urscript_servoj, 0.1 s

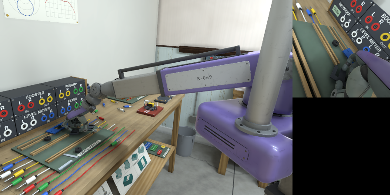R joints -44 74 180 24 -42 -39, 526 556 15, 0 0 -100, 34 94 0, 12, tips 17 25 104, 18 71 105, 7 34 83, -8 31 75, -18 31 67. Torso joints 701. Base. Camera -312 568 466, 87 -37 -32, -38 -92 5
servoj([-0.7751, 1.2867, 0.180, 0.4103, -0.7302, -0.6803])
rq_move(221)
set_thumb([0.017, 0.025, 0.104])
set_index([0.018, 0.071, 0.105])
set_middle([0.007, 0.034, 0.083])
set_ring([-0.008, 0.031, 0.075])
set_little([-0.018, 0.031, 0.067])
set_torso([0.701])
set_base([0.000, 0.000, 0.0000])

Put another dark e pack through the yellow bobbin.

servoj([-0.7755, 1.3054, 0.177, 0.4014, -0.7478, -0.6679])
rq_move(255)
set_thumb([0.017, 0.031, 0.102])
set_index([0.018, 0.065, 0.103])
set_middle([0.007, 0.033, 0.079])
set_ring([-0.008, 0.030, 0.072])
set_little([-0.017, 0.031, 0.063])
set_base([0.000, 0.000, -0.0004])
